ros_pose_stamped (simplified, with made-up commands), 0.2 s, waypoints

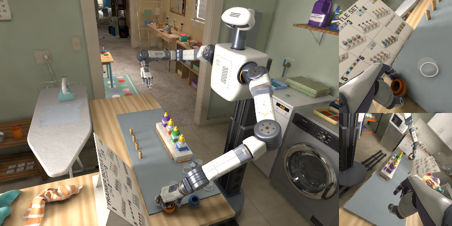R 450 -386 227, 0 1 -100, 0 100 1, 16, tips 15 25 124, 15 69 126, 6 43 74, -10 40 66, -22 39 59. L 596 437 33, 0 0 -100, -87 50 0, 56, tips 15 -11 125, 24 -81 125, 6 -81 126, -10 -40 66, -21 -39 60. Base. Camera 849 1027 866, -32 -80 -50, -94 35 4
right_pose: {position: {x: 0.4503, y: -0.3864, z: 0.2273}, orientation: {x: -0.001, y: 1.000, z: 0.003, w: 0.002}}
right_gripper: {position: 0.0157}
right_thumb: {thumb_x: 0.0150, thumb_y: 0.0252, thumb_z: 0.1244}
right_index: {index_x: 0.0155, index_y: 0.0686, index_z: 0.1256}
right_middle: {middle_x: 0.0058, middle_y: 0.0432, middle_z: 0.0738}
right_ring: {ring_x: -0.0097, ring_y: 0.0400, ring_z: 0.0660}
right_little: {little_x: -0.0216, little_y: 0.0388, little_z: 0.0592}
left_pose: {position: {x: 0.5964, y: 0.4366, z: 0.0330}, orientation: {x: 0.501, y: -0.866, z: 0.002, w: 0.001}}
left_gripper: {position: 0.0558}
left_thumb: {thumb_x: 0.0152, thumb_y: -0.0106, thumb_z: 0.1247}
left_index: {index_x: 0.0240, index_y: -0.0814, index_z: 0.1254}
left_middle: {middle_x: 0.0061, middle_y: -0.0813, middle_z: 0.1257}
left_ring: {ring_x: -0.0096, ring_y: -0.0404, ring_z: 0.0661}
left_little: {little_x: -0.0210, little_y: -0.0391, little_z: 0.0599}
base: {forward: 0.0000, left: 0.0000, turn_left: 0.000}

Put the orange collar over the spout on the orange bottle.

right_pose: {position: {x: 0.4502, y: -0.3865, z: 0.2268}, orientation: {x: -0.001, y: 1.000, z: 0.002, w: 0.002}}
right_gripper: {position: 0.0155}
right_thumb: {thumb_x: 0.0151, thumb_y: 0.0251, thumb_z: 0.1244}
right_index: {index_x: 0.0153, index_y: 0.0683, index_z: 0.1256}
right_middle: {middle_x: 0.0057, middle_y: 0.0433, middle_z: 0.0735}
right_ring: {ring_x: -0.0098, ring_y: 0.0400, ring_z: 0.0662}
right_little: {little_x: -0.0213, little_y: 0.0391, little_z: 0.0584}
left_pose: {position: {x: 0.5961, y: 0.4368, z: 0.0291}, orientation: {x: 0.501, y: -0.866, z: 0.001, w: 0.000}}
left_gripper: {position: 0.0475}
left_thumb: {thumb_x: 0.0152, thumb_y: -0.0139, thumb_z: 0.1247}
left_index: {index_x: 0.0240, index_y: -0.0764, index_z: 0.1254}
left_middle: {middle_x: 0.0061, middle_y: -0.0753, middle_z: 0.1257}
left_ring: {ring_x: -0.0097, ring_y: -0.0397, ring_z: 0.0657}
left_little: {little_x: -0.0208, little_y: -0.0391, little_z: 0.0600}
